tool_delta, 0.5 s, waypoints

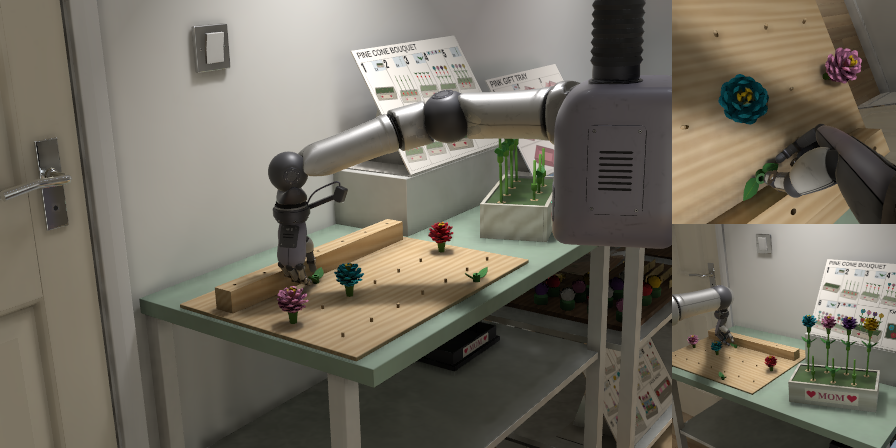R -72 517 1495, 25 77 58, -30 63 -71, 7, tips 13 25 105, 13 54 106, 6 36 62, -8 34 56. Base. Camera 1311, -1 27 96, 100 5 0

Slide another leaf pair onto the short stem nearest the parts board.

R500500507500500500493t500507499i501493499m500500500r500500500 B500500500
